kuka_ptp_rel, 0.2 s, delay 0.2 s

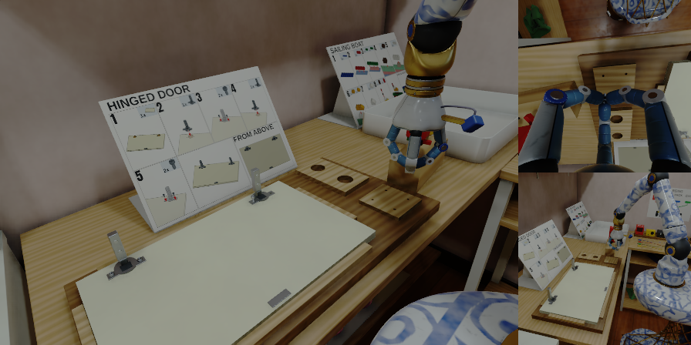R joints 45 28 1 111 -1 41 -96, 370 -302 107, 0 -1 -100, 61 80 -1, 6, tips 0 -11 132, 9 6 132, -10 6 132. Torso joints 516. Base. Camera 136 256 416, 69 -54 -48, -65 -76 -9

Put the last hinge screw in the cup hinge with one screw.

PTP_REL {A1 -4.63, A2 2.25, A3 0.53, A4 -1.98, A5 -0.49, A6 -0.26, A7 5.41}
GRIP(2.4)
